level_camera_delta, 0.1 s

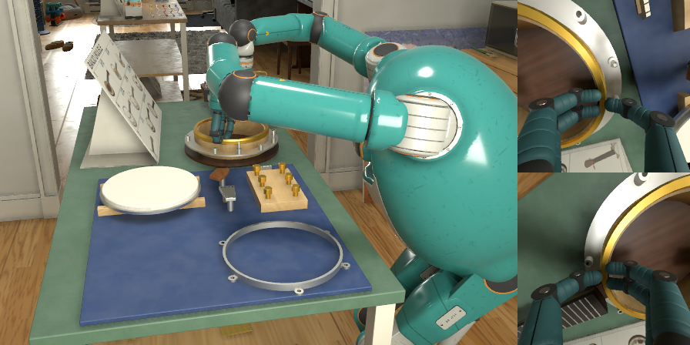R -50 511 1518, -4 100 -1, -23 -2 -97, 3, tips 0 -11 129, 12 10 130, -12 10 131. L -94 511 1333, -4 100 -1, -24 -1 -97, 4, tips 0 9 129, 12 -11 130, -12 -11 130. Base. Camera 568, 0 41 91, 100 0 0

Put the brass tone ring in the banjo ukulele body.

R500500500500500500503t500497500i500502500m500502500 L500501499500500500502t500502500i500498500m500498500 B500500500
